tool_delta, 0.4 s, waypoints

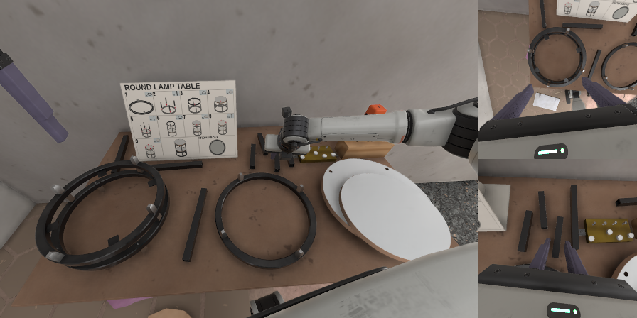R 154 498 481, 6 87 50, 99 0 -11, 37. L -373 192 221, 0 100 0, 96 0 29, 128. Base. Head -17 47. Camera 1166, 0 73 68, 100 0 0

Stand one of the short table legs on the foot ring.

R484500536500500500500 L500500500 B500500500
